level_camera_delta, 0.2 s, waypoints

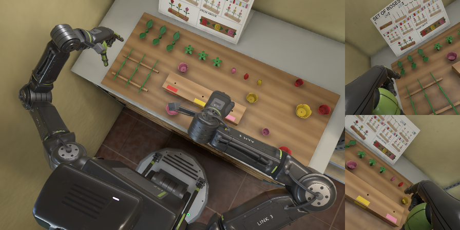R 35 795 196, 0 100 0, 50 0 87, 72, tips 15 -12 123, 16 105 124, 6 44 74, -10 40 66, -22 39 60. L -335 790 433, 4 99 -14, -44 -11 -89, 72, tips 15 12 123, 16 -105 124, 6 -44 74, -10 -40 66, -22 -39 60. Base. Camera 1017, -13 97 22, 99 14 0

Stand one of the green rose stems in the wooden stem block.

R500500500500500500499t500500500i500500500m500500500r500499500l501500500 L519515494489494498499t500500500i500500500m500500501r500500500l500500500 B500500500
